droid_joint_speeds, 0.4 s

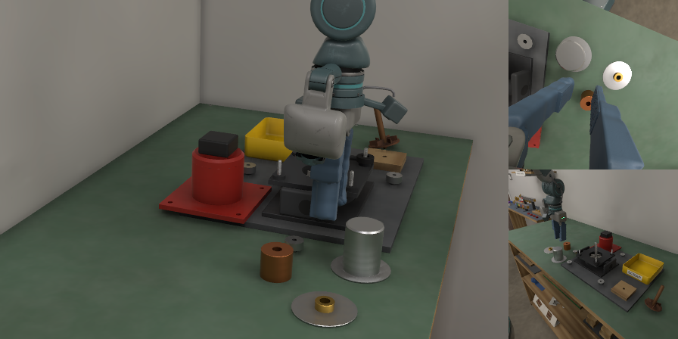R joints -34 36 108 8 35 10, 462 310 102, -3 8 -100, -29 95 8, 33. Torso joints 256. Camera 40 1086 488, 53 -77 -36, -82 -58 4

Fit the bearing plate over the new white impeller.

[-0.30, 0.15, -0.04, 0.12, -0.15, 0.18, 0.64, 0.000]
